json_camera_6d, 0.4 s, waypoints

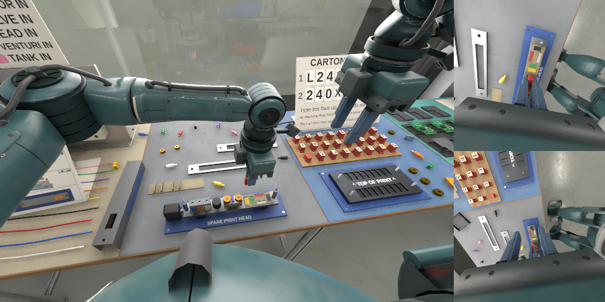R 231 -42 348, 0 70 71, 16 70 -69, 36. L 61 70 453, -1 71 70, 15 69 -70, 7. Base. Head -8 45. Camera 1304, 0 -71 -71
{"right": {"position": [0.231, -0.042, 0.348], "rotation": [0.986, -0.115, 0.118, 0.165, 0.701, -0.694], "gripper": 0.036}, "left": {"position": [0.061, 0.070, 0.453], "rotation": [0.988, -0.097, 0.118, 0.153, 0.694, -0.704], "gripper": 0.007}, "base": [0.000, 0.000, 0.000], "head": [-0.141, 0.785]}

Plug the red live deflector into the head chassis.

{"right": {"position": [0.239, -0.046, 0.345], "rotation": [0.986, -0.119, 0.114, 0.165, 0.700, -0.695], "gripper": 0.036}, "left": {"position": [0.096, 0.091, 0.485], "rotation": [0.988, -0.102, 0.112, 0.151, 0.698, -0.700], "gripper": 0.000}, "base": [0.000, 0.000, 0.000], "head": [-0.140, 0.785]}
